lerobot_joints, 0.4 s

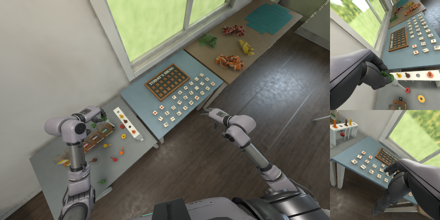R joints -27 42 131 36 -58 1, 350 -329 1091, 0 0 -100, 91 42 0, 96, tips 15 -12 123, 26 105 124, 5 106 125, -16 106 122, -40 102 103. L joints 7 25 118 40 -86 -14, 481 310 1155, 1 0 -100, -86 50 -1, 3, tips 15 -36 124, 21 -56 126, 5 -51 125, -12 -42 56, -28 -40 51. Torso joints 702. Base. Camera 215 -11 1789, 35 -7 -93, -20 -98 0
{"right_j1.pos": -27.5, "right_j2.pos": 41.8, "right_j3.pos": 131.2, "right_j4.pos": 35.6, "right_j5.pos": -58.1, "right_j6.pos": 1.4, "right_grip.pos": 100, "right_thumb_x.pos": 15.0, "right_thumb_y.pos": -12.1, "right_thumb_z.pos": 123.1, "right_index_x.pos": 25.9, "right_index_y.pos": 105.5, "right_index_z.pos": 124.4, "right_middle_x.pos": 5.0, "right_middle_y.pos": 106.3, "right_middle_z.pos": 125.3, "right_ring_x.pos": -16.1, "right_ring_y.pos": 106.2, "right_ring_z.pos": 121.7, "right_little_x.pos": -39.7, "right_little_y.pos": 102.0, "right_little_z.pos": 103.2, "left_j1.pos": 6.6, "left_j2.pos": 24.9, "left_j3.pos": 118.4, "left_j4.pos": 39.5, "left_j5.pos": -85.9, "left_j6.pos": -14.1, "left_grip.pos": 3, "left_thumb_x.pos": 15.4, "left_thumb_y.pos": -35.6, "left_thumb_z.pos": 124.0, "left_index_x.pos": 21.2, "left_index_y.pos": -56.3, "left_index_z.pos": 126.1, "left_middle_x.pos": 5.0, "left_middle_y.pos": -51.2, "left_middle_z.pos": 124.7, "left_ring_x.pos": -11.7, "left_ring_y.pos": -42.4, "left_ring_z.pos": 56.0, "left_little_x.pos": -27.7, "left_little_y.pos": -39.9, "left_little_z.pos": 51.1, "t1.pos": 701.9, "forward.pos": 0.0, "left.pos": 0.0, "turn_left.pos": 0.0}

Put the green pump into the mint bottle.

{"right_j1.pos": -27.6, "right_j2.pos": 41.8, "right_j3.pos": 131.2, "right_j4.pos": 35.5, "right_j5.pos": -58.1, "right_j6.pos": 1.5, "right_grip.pos": 100, "right_thumb_x.pos": 15.0, "right_thumb_y.pos": -12.0, "right_thumb_z.pos": 123.1, "right_index_x.pos": 25.9, "right_index_y.pos": 105.4, "right_index_z.pos": 124.4, "right_middle_x.pos": 5.0, "right_middle_y.pos": 106.3, "right_middle_z.pos": 125.3, "right_ring_x.pos": -16.1, "right_ring_y.pos": 106.2, "right_ring_z.pos": 121.8, "right_little_x.pos": -39.7, "right_little_y.pos": 102.0, "right_little_z.pos": 103.2, "left_j1.pos": 8.2, "left_j2.pos": 45.9, "left_j3.pos": 104.1, "left_j4.pos": 61.0, "left_j5.pos": -71.4, "left_j6.pos": -19.6, "left_grip.pos": 0, "left_thumb_x.pos": 17.4, "left_thumb_y.pos": -48.7, "left_thumb_z.pos": 120.0, "left_index_x.pos": 20.2, "left_index_y.pos": -46.3, "left_index_z.pos": 122.1, "left_middle_x.pos": 5.0, "left_middle_y.pos": -48.9, "left_middle_z.pos": 123.3, "left_ring_x.pos": -11.6, "left_ring_y.pos": -42.4, "left_ring_z.pos": 56.0, "left_little_x.pos": -27.5, "left_little_y.pos": -40.1, "left_little_z.pos": 50.9, "t1.pos": 701.9, "forward.pos": 0.0, "left.pos": 0.0, "turn_left.pos": 0.0}
